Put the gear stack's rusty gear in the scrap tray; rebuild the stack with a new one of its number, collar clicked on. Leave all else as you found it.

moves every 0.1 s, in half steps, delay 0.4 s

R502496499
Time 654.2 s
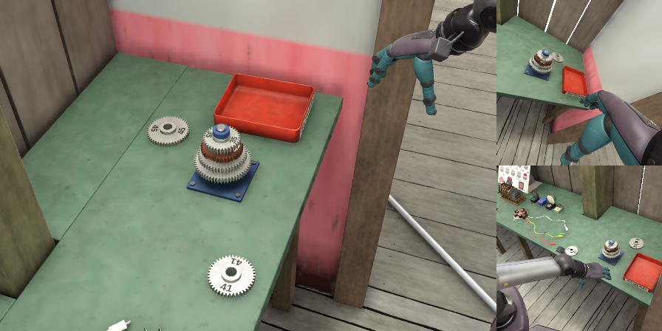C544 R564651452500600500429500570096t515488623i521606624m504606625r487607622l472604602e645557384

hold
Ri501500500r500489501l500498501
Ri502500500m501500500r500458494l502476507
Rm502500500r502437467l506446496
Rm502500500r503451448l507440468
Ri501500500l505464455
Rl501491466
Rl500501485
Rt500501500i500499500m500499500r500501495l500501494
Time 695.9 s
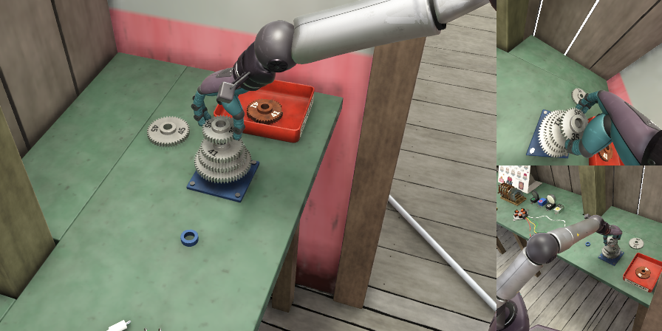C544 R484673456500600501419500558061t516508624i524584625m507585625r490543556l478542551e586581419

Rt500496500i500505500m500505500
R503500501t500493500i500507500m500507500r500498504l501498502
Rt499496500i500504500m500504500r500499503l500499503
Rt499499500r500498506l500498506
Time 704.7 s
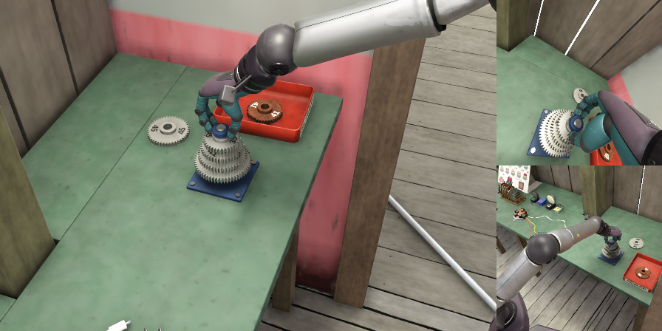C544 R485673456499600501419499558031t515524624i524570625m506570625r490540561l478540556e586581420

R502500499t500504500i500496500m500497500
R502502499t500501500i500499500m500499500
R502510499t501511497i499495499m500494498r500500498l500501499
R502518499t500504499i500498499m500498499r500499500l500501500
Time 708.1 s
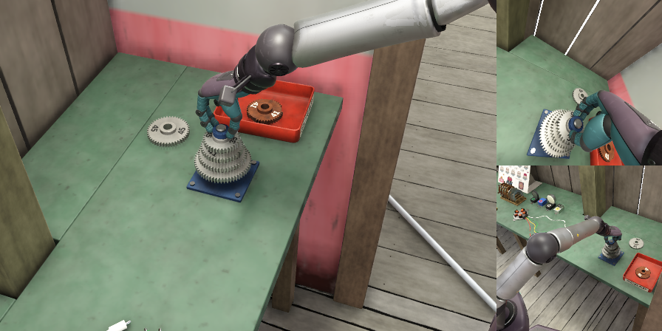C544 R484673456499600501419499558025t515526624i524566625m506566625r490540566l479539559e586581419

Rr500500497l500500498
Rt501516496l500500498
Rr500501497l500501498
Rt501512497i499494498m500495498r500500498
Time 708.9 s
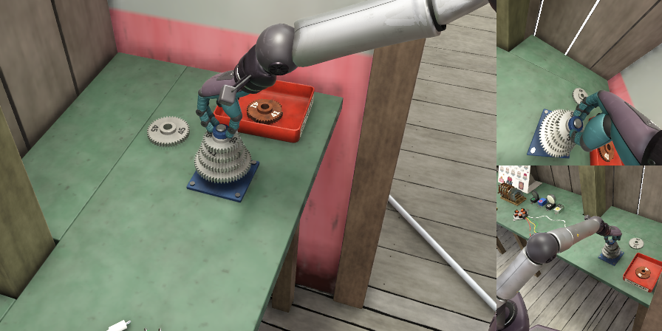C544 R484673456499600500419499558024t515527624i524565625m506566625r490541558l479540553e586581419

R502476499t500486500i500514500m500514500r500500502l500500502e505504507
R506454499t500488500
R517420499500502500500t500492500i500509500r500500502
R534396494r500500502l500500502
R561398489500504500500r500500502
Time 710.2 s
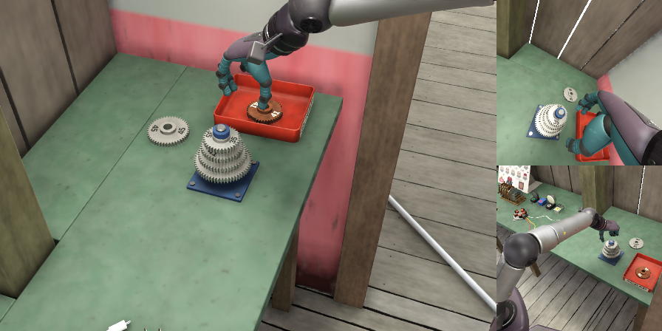C544 R498652454499600501421498561055t515511624i524582625m506581625r490540565l478540558e601568411

R504496498500502500500
hold
hold
R502496499500500500500
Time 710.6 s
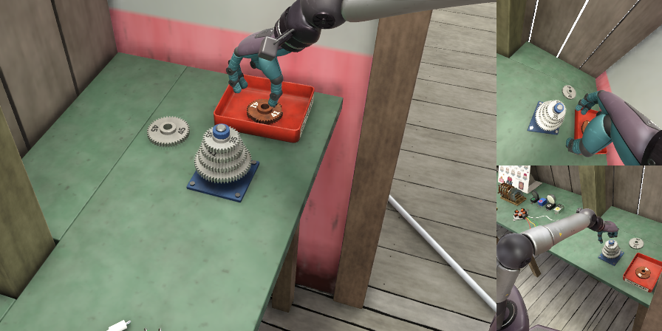C544 R501650453499600501421499562055t515511624i524582625m506581625r490540566l479539559e603567410

hold
hold
hold
hold
hold
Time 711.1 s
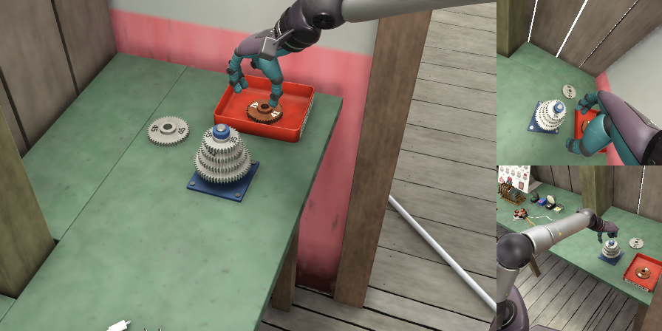C544 R501650453499600501422499563055t515511624i524582625m506581625r490540566l479539559e603566409

hold
hold
hold
hold
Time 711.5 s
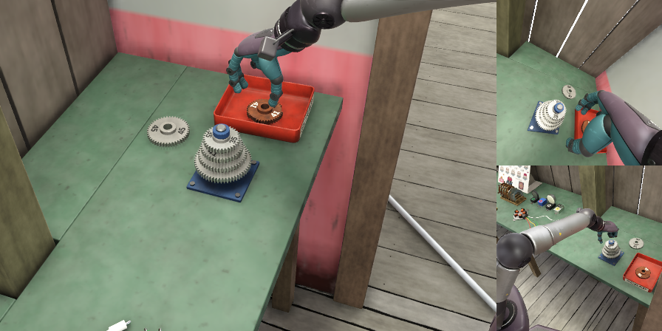C544 R501650453499600501422499562055t515511624i524582625m506581625r490540566l479539559e603566410

hold
hold
hold
hold
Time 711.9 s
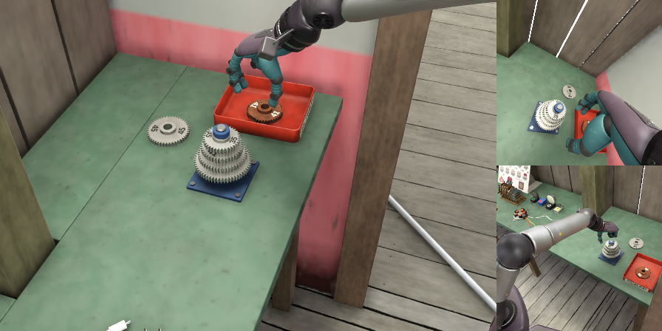C544 R501650453499600501422499562055t515511624i524582625m506581625r490540566l479539559e603566410

done
